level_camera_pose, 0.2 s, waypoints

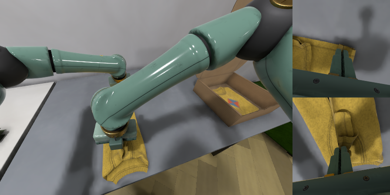R -97 366 130, -12 99 -2, 98 12 17, 2. L -142 387 449, -9 94 33, 95 -1 31, 3. Base. Head 0 45. Camera 424, 0 71 71, 100 0 0
R476592282488599498598512517002 L465597362491594533595499531003 B500500500 E500500

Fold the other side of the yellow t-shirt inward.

R477591283488599498598513517000 L464597362494594534595495531005
